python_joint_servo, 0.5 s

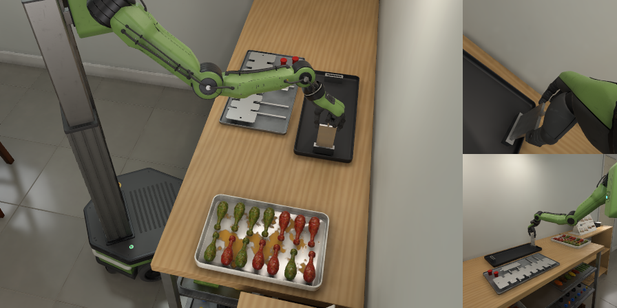R joints 39 23 56 -63 22, 650 -436 126, -5 -8 -100, 84 -54 0, 35, tips 16 12 125, 15 79 125, 6 45 63, -10 43 56. Torso joints 860. Base. Camera -4 -1356 1200, 22 63 -74, 94 -34 -1
arm.servo_j([0.673, 0.405, 0.975, -1.105, 0.378])
arm.gripper.move(0.035)
arm.move_thumb(0.016, 0.012, 0.125)
arm.move_index(0.015, 0.079, 0.125)
arm.move_middle(0.006, 0.045, 0.063)
arm.move_ring(-0.010, 0.043, 0.056)
torso.move(0.860)
base.move(0.000, 0.000, 0.000)

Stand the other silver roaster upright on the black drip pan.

arm.servo_j([0.672, 0.407, 0.977, -1.105, 0.378])
arm.gripper.move(0.049)
arm.move_thumb(0.016, 0.003, 0.125)
arm.move_index(0.015, 0.090, 0.125)
arm.move_middle(0.006, 0.045, 0.069)
arm.move_ring(-0.010, 0.041, 0.063)
